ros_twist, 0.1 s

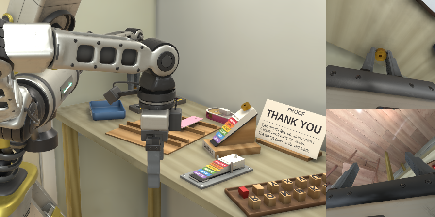R 351 -306 205, 0 0 -100, 0 100 0, 110. L 182 781 42, 0 0 -100, -53 -85 0, 25. Base. Camera 411 -1167 608, -5 95 -32, 100 6 1

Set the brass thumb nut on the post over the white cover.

right_twist: {linear: {x: 0.000, y: 0.000, z: 0.000}, angular: {x: 0.00, y: 0.00, z: 0.00}}
right_gripper: {position: 0.110}
left_twist: {linear: {x: 0.000, y: 0.000, z: 0.000}, angular: {x: 0.00, y: 0.00, z: 0.00}}
left_gripper: {position: 0.020}
cmd_vel: {linear: {x: 0.000, y: 0.000}, angular: {z: 0.00}}
